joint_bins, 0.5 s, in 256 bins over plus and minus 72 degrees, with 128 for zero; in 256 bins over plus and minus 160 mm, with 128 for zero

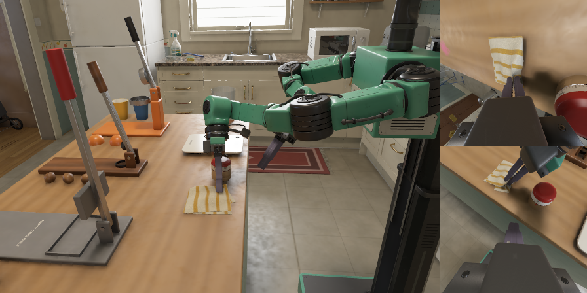R joints 77 25 -104 129 30 -75 82, 414 88 51, 54 33 -78, 53 -85 1, 0. L joints 80 18 -94 71 68 -109 60, 534 191 27, -7 52 -85, 12 -84 -53, 4. Torso joints 778. Camera 445 932 485, 10 -91 -41, -99 -10 -2

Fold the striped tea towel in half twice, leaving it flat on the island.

110 95 110 80 65 133 164 0 128 128 128 128 128 128 128 0 127
